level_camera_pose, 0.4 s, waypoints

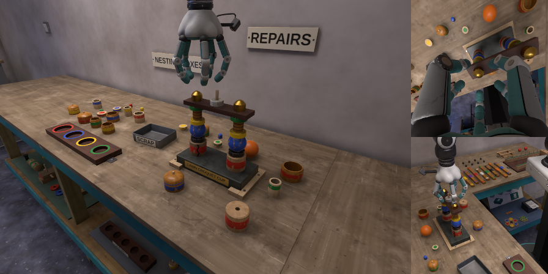R -11 124 590, 0 100 0, -45 0 -89, 65, tips 0 -41 147, 39 -13 146, 24 33 147, -24 33 147, -39 -12 147. Base. Camera 387, 0 45 89, 100 1 0
R497531397500600500455500411065t500500500i500500500m500500500r500500500l500500500 B500500500

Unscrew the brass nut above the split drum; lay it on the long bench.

R494533397500600500449500414066t500501500r499500500 B499500500
